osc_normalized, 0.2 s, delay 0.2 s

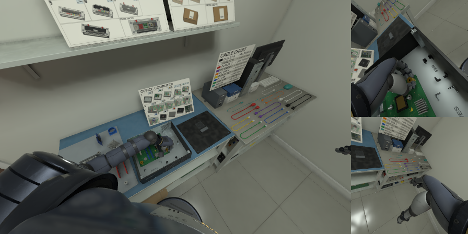R 408 -410 434, 0 0 -100, 100 0 0, 96, tips 15 -12 123, 21 106 124, 4 106 125, -13 107 122, -28 104 102. L 419 208 41, -10 9 -99, -76 63 13, 9, tips 18 -35 123, 23 -58 124, 6 -61 124, -10 -40 64, -21 -39 57. Base. Camera 120 28 788, 60 24 -76, 37 -93 0

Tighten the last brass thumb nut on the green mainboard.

[0.000, 0.000, 0.000, 0.000, 0.000, 0.000, -1.00, 0.000, 0.000, 0.000, 0.000, 0.000, 0.000, 0.000, 0.000, 0.000, 0.000, 0.000, 0.000, 0.000, 0.000, 0.000, -0.008, 0.001, -0.001, -0.004, 0.010, -0.720, 1.00, -0.011, 0.007, 0.012, -0.002, 0.007, 0.001, 0.000, 0.000, 0.000, 0.000, 0.000, -0.011, -0.004, 0.001, -0.007, 0.000, 0.000, 0.000]
